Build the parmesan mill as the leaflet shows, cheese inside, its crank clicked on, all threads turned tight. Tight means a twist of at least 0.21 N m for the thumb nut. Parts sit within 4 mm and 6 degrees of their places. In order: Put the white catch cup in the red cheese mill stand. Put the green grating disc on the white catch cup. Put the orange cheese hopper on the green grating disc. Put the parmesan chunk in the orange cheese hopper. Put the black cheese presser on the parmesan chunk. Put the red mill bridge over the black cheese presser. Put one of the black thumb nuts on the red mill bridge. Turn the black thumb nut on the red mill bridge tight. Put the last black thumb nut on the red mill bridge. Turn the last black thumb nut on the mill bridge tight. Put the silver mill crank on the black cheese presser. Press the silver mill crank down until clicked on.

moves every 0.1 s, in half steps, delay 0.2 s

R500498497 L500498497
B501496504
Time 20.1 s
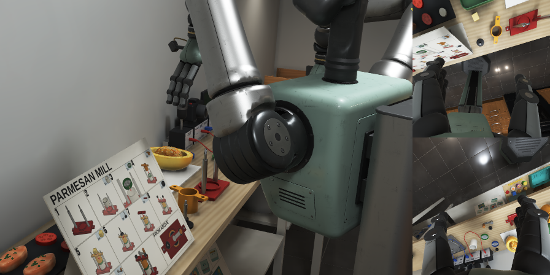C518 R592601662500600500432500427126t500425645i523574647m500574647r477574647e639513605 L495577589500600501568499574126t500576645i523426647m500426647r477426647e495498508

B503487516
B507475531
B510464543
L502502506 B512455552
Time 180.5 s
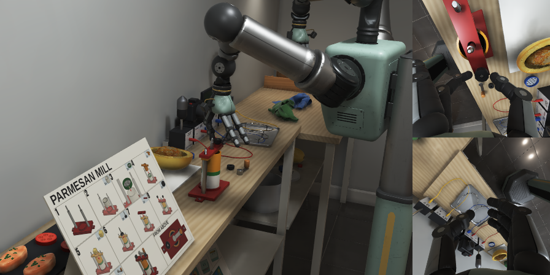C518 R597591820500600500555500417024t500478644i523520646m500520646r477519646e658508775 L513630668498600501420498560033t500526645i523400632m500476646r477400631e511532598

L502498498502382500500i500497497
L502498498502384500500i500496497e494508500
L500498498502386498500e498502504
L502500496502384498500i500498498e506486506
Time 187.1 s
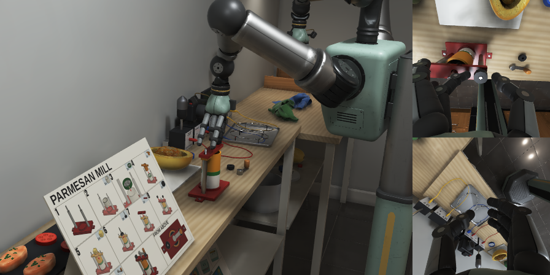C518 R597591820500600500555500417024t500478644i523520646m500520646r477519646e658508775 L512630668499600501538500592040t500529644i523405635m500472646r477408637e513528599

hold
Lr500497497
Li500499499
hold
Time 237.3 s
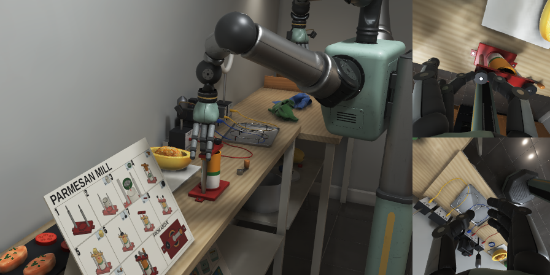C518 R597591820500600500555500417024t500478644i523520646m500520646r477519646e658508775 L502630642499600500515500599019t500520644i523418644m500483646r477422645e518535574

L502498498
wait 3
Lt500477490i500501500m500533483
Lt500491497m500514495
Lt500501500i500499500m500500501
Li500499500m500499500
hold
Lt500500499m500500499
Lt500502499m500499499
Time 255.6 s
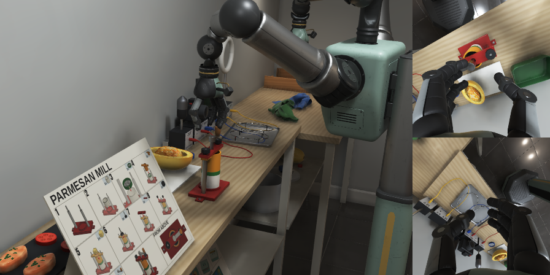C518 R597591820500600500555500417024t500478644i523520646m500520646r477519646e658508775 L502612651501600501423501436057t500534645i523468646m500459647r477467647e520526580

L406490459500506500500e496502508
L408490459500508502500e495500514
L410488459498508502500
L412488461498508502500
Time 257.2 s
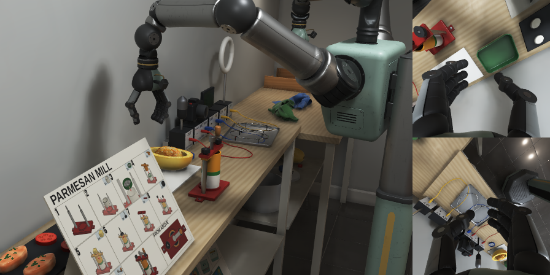C518 R597591820500600500555500417024t500478644i523520646m500520646r477519646e658508775 L459606632500600500416500445050t500534645i523467646m500466646r477467647e518525587

hold
hold
hold
hold
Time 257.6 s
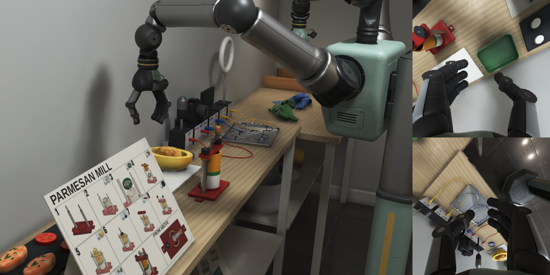C518 R597591820500600500555500417024t500478644i523520646m500520646r477519646e658508775 L459606632500600500416500445050t500534645i523467646m500466646r477467647e518525587

hold
hold
hold
hold
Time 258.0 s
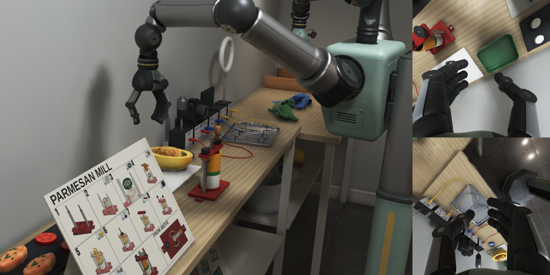C518 R597591820500600500555500417024t500478644i523520646m500520646r477519646e658508775 L459606632500600500416500445050t500534645i523467646m500466646r477467647e518525587

done
